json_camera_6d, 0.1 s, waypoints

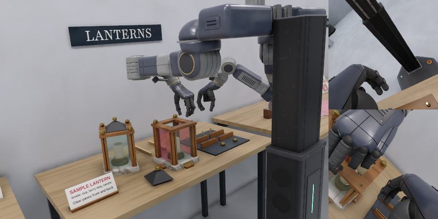R 208 -6 1326, 7 97 23, -77 -10 64, 33, tips 15 22 125, 24 70 125, 6 71 126, -10 40 66, -21 39 59. L 93 17 1267, 8 97 24, -72 -11 69, 33, tips 15 -23 124, 23 -71 125, 6 -71 125, -10 -40 66, -21 -39 59. Base. Camera 591, -8 -97 -23
{"right": {"position": [0.208, -0.006, 1.326], "rotation": [-0.639, 0.223, -0.736, -0.766, -0.096, 0.636], "gripper": 0.033, "thumb": [0.015, 0.022, 0.125], "index": [0.024, 0.070, 0.125], "middle": [0.006, 0.071, 0.126], "ring": [-0.010, 0.040, 0.066], "little": [-0.021, 0.039, 0.059]}, "left": {"position": [0.093, 0.017, 1.267], "rotation": [-0.690, 0.224, -0.689, -0.720, -0.110, 0.685], "gripper": 0.033, "thumb": [0.015, -0.023, 0.124], "index": [0.023, -0.071, 0.125], "middle": [0.006, -0.071, 0.125], "ring": [-0.010, -0.040, 0.066], "little": [-0.021, -0.039, 0.059]}, "base": [0.000, 0.000, 0.000]}

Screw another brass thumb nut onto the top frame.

{"right": {"position": [0.206, -0.006, 1.328], "rotation": [-0.639, 0.223, -0.736, -0.766, -0.092, 0.636], "gripper": 0.033, "thumb": [0.015, 0.022, 0.124], "index": [0.024, 0.070, 0.126], "middle": [0.007, 0.071, 0.126], "ring": [-0.010, 0.040, 0.065], "little": [-0.021, 0.038, 0.059]}, "left": {"position": [0.091, 0.019, 1.270], "rotation": [-0.690, 0.224, -0.689, -0.720, -0.105, 0.686], "gripper": 0.034, "thumb": [0.015, -0.023, 0.124], "index": [0.023, -0.071, 0.125], "middle": [0.006, -0.072, 0.125], "ring": [-0.010, -0.041, 0.065], "little": [-0.021, -0.039, 0.059]}, "base": [-0.002, 0.000, -0.004]}
